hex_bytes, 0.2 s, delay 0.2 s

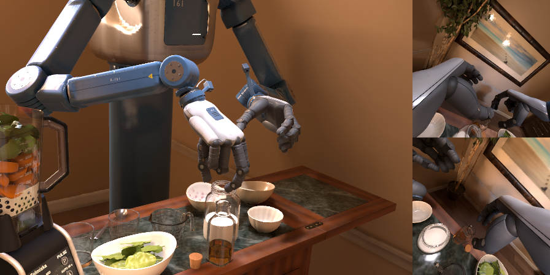R 57 417 1030, 0 100 -1, 79 0 -61, 52, tips 21 30 176, 34 103 178, 9 103 178, -14 57 93, -30 55 84. L 165 324 1161, -43 28 -86, -88 7 47, 96, tips 21 -8 177, 29 -125 178, 6 -125 178, -18 -126 173, -38 -125 155. Camera 1551, 2 29 96, 100 -6 0

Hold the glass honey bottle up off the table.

80E8278048008008009D480080080080080080080080080080080080080080080071788C81A84F93F7AA4BF800800800800800800800800800800800800800800800
